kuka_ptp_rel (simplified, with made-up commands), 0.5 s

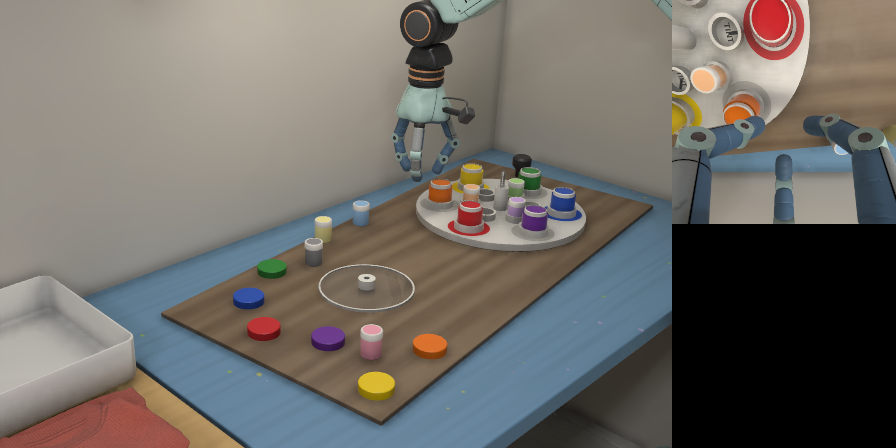R joints -2 35 82 0 53 -51, 555 22 105, 0 0 -100, 59 81 0, 43, tips 0 -29 146, 25 15 147, -25 15 146. Torso joints 230. Base. Camera -219 1215 628, 57 -71 -41, -77 -63 1

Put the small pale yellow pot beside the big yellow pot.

PTP_REL {A1 -6.40, A2 10.26, A3 -17.80, A4 -1.24, A5 7.61, A6 6.89}
GRIP(42.6)
